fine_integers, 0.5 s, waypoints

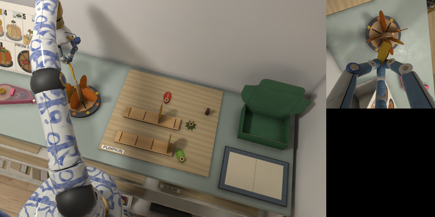R 557 254 197, -17 -15 -97, -68 73 0, 0, tips 0 -8 146, 6 4 145, -5 4 146. Base. Camera -142 -244 1145, 53 8 -85, 25 -96 7
55679,25429,19692,10676,-27223,1193,0,0,-844,14613,583,392,14546,-519,397,14633,0,0,0

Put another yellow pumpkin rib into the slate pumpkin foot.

54890,24999,13213,10963,-26974,1197,1066,0,770,13681,-1252,-784,13127,1448,-882,13124,-9,9,1
